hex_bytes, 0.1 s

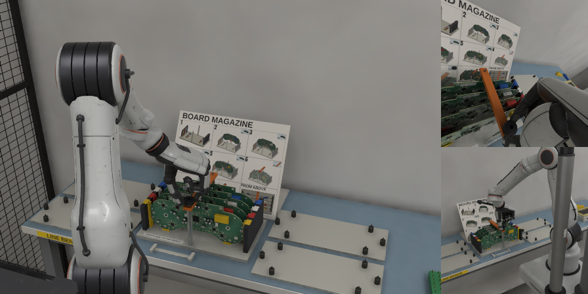R -96 754 1172, 0 100 0, 95 0 32, 12, tips 21 42 176, 22 89 178, 9 62 104, -14 57 93, -30 56 84. Base. Camera 920, -1 45 89, 100 1 0

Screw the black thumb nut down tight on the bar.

8008008008047FBA84FFF8018108038008008008018067F18008007F2800800800800800800
